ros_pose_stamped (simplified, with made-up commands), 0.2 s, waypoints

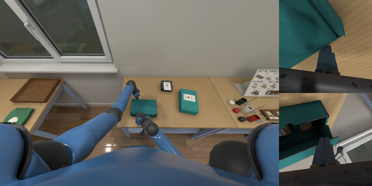R 392 17 170, 67 41 -62, -28 91 30, 0. L 609 25 69, 0 -21 -98, 80 59 -12, 0. Base. Head 0 55. Camera 102 0 889, 57 0 -82, 0 -100 0
right_pose: {position: {x: 0.3924, y: 0.0175, z: 0.1698}, orientation: {x: -0.071, y: 0.897, z: 0.199, w: 0.387}}
right_gripper: {position: 0.0000}
left_pose: {position: {x: 0.6091, y: 0.0253, z: 0.0694}, orientation: {x: 0.444, y: 0.890, z: -0.093, w: 0.048}}
left_gripper: {position: 0.0000}
base: {forward: 0.0000, left: 0.0000, turn_left: 0.000}
head: {pan: 0.001, tilt: 0.961}

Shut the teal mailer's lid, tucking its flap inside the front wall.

right_pose: {position: {x: 0.3974, y: 0.0175, z: 0.1448}, orientation: {x: -0.062, y: 0.906, z: 0.196, w: 0.369}}
right_gripper: {position: 0.0050}
left_pose: {position: {x: 0.6060, y: 0.0250, z: 0.0673}, orientation: {x: 0.442, y: 0.891, z: -0.096, w: 0.045}}
base: {forward: 0.0000, left: -0.0009, turn_left: 0.000}
head: {pan: -0.006, tilt: 0.962}
